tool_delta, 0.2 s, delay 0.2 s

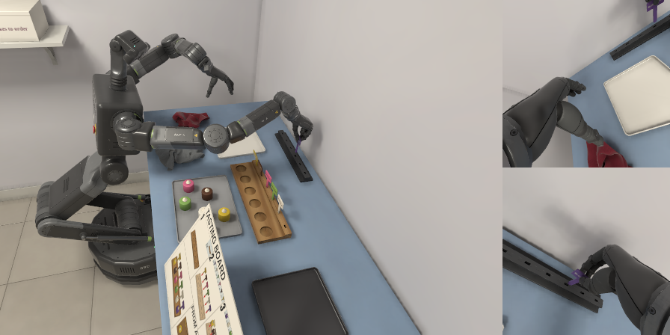R 272 821 1162, 0 100 0, 97 0 25, 0, tips 15 40 124, 23 55 125, 6 53 126, -10 42 56, -22 41 51. L -95 748 1380, 0 100 0, -92 0 -40, 96, tips 15 12 123, 21 -106 124, 4 -106 125, -13 -107 122, -28 -104 102. Base. Camera 1770, 5 66 75, 100 -7 0

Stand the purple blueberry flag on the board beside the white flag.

R500500496t503521491i499491496m499489494r500502499l500501500 L500500500 B500500500
